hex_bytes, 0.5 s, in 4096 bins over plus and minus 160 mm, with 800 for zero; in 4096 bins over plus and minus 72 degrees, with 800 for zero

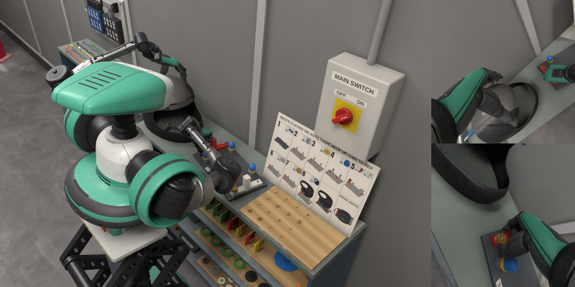R -62 1053 1287, 16 99 -6, 32 0 95, 9, tips 11 29 124, 17 63 125, 7 44 64, -10 41 57, -22 41 52. L -185 784 1401, -1 100 0, -86 -1 -51, 96, tips 15 12 123, 21 -106 124, 4 -106 125, -13 -107 122, -28 -104 102. Base. Camera 1095, 0 62 78, 100 0 0

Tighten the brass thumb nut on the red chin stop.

7FC7FE7FB82B8038FEFFF800800800800800800800800800800800800800800800800800800800800800000800800800800800800800800800800800800800800800800800800
